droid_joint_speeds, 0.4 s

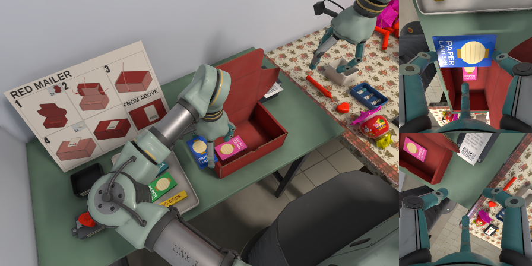R joints 126 45 -101 100 -99 106 -71, 487 -214 252, 15 15 -98, 5 -99 -15, 74, tips 0 -45 146, 39 23 146, -39 23 146. L joints 94 35 -79 105 -130 128 54, 475 155 119, 0 1 -100, 88 48 1, 99, tips 0 62 147, 53 -34 147, -41 -24 147. Torso joints 242. Base. Camera 163 302 707, 52 -19 -83, -45 -89 -8

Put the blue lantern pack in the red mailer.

[0.00, 0.00, 0.00, 0.00, 0.00, 0.00, 0.00, 0.48, 0.000, 0.000, 0.000, 0.000, 0.000, 0.000, 0.000, 0.000, 0.000, 0.00, -0.45, -0.03, -0.31, -0.05, -0.03, 0.22, 0.36, 0.000, 0.011, -0.002, 0.021, -0.007, -0.002, -0.017, -0.009, 0.000, 0.000, 0.000, 0.000, 0.000]
